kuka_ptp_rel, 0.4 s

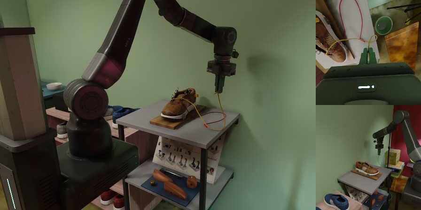R joints 23 41 71 4 69 -12, 555 -264 979, 1 6 -100, -21 -98 -6, 5. Torso joints 451. Base. Camera -422 -623 1253, 78 54 -32, 57 -82 -3

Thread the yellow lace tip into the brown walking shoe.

PTP_REL {A1 -9.01, A2 -3.69, A3 5.65, A4 -0.81, A5 -6.02, A6 47.82}
GRIP(0.0)
